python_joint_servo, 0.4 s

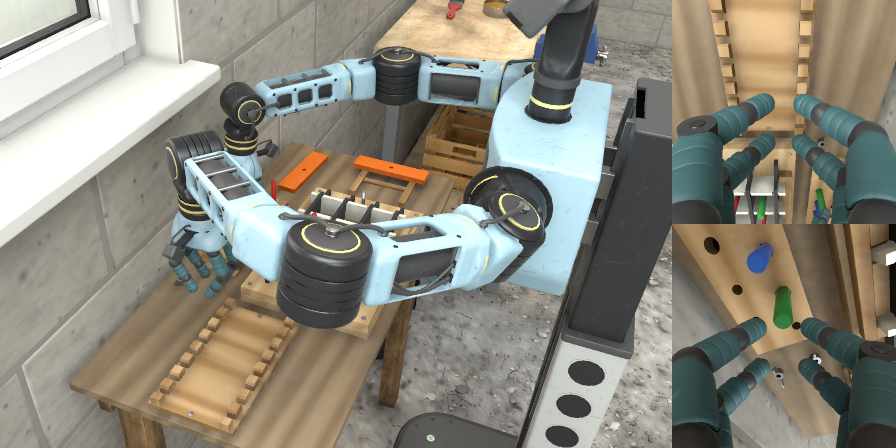R joints 88 1 -92 51 -88 81 70, 576 22 71, 4 11 -99, -93 36 0, 24, tips 19 -20 131, 19 20 131, -19 20 131, -19 -20 131. L joints 114 59 -112 100 -78 86 38, 483 290 139, 0 -1 -100, 100 0 0, 13, tips 19 15 131, 19 -15 131, -19 -15 131, -19 14 131. Torso joints 666. Base. Camera 38 969 836, 27 -76 -59, -93 -36 4
right.servo_j([1.532, 0.023, -1.602, 0.882, -1.542, 1.410, 1.227])
right.gripper.move(0.024)
right.move_thumb(0.019, -0.020, 0.131)
right.move_index(0.019, 0.020, 0.131)
right.move_middle(-0.019, 0.020, 0.131)
right.move_ring(-0.019, -0.020, 0.131)
left.servo_j([1.987, 1.028, -1.958, 1.747, -1.365, 1.506, 0.668])
left.gripper.move(0.013)
left.move_thumb(0.019, 0.015, 0.131)
left.move_index(0.019, -0.015, 0.131)
left.move_middle(-0.019, -0.015, 0.131)
left.move_ring(-0.019, 0.014, 0.131)
torso.move(0.666)
base.move(0.000, 0.000, 0.000)

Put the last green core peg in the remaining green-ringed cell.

right.servo_j([1.501, 0.016, -1.617, 0.867, -1.556, 1.379, 1.221])
right.move_ring(-0.019, -0.019, 0.131)
left.move_middle(-0.019, -0.016, 0.131)
left.move_ring(-0.019, 0.015, 0.131)
